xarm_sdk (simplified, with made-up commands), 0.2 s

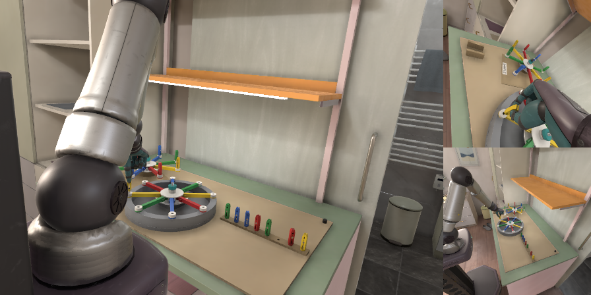R 465 332 117, 3 2 -100, 80 60 4, 0, tips 16 35 123, 17 56 125, 7 45 63, -10 43 56, -22 42 51. Base. Camera -179 -339 483, 86 45 -26, 48 -87 8
arm.set_servo_cartesian([465.5, 332.3, 116.9, 177.8, 0.1, 127.0])
arm.set_gripper_position(2)
arm.move_thumb(15.6, 35.5, 123.5)
arm.move_index(16.8, 56.0, 125.0)
arm.move_middle(6.7, 45.4, 62.7)
arm.move_ring(-10.1, 43.4, 55.6)
arm.move_little(-22.1, 41.9, 50.6)
base.move(0.0, 0.0, 0.0)

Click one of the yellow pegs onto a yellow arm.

arm.set_servo_cartesian([463.7, 332.1, 113.2, 176.9, 0.6, 125.6])
arm.set_gripper_position(0)
arm.move_thumb(18.1, 51.1, 117.7)
arm.move_index(19.0, 41.0, 118.7)
arm.move_middle(6.6, 45.5, 62.7)
arm.move_ring(-10.2, 43.6, 55.4)
arm.move_little(-21.8, 41.9, 50.5)
